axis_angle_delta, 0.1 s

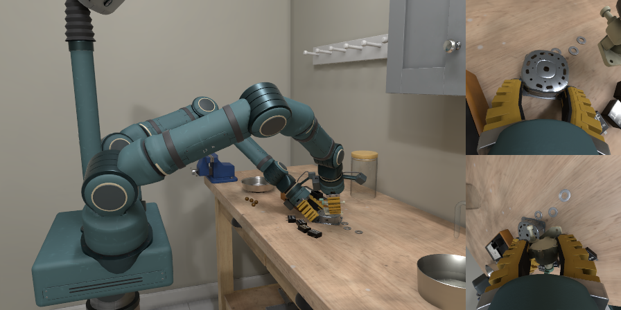R 705 -8 92, 33 37 -87, -37 -79 -48, 39. L 707 105 18, 57 -47 -67, -64 -77 0, 58. Camera 89 -1055 473, 27 95 -19, 96 -28 -3

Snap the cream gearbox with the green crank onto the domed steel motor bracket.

right position: 1.5 5.0 -0.5; rotation: -0.03 -0.09 -1.00 5.5; gripper: 2.5
left position: 0.0 -0.1 -0.2; rotation: -0.96 0.28 0.00 0.5; gripper: 5.6
